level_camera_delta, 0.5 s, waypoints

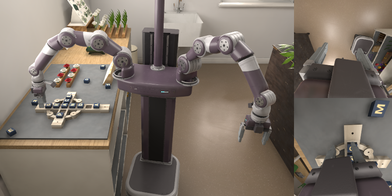R -633 845 1227, -4 100 -7, -14 6 99, 50. L 481 772 831, 0 100 0, -98 0 18, 94. Base. Camera 932, 0 55 84, 100 0 0

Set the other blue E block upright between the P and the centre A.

R423496378480439530500 L500500500 B500500500
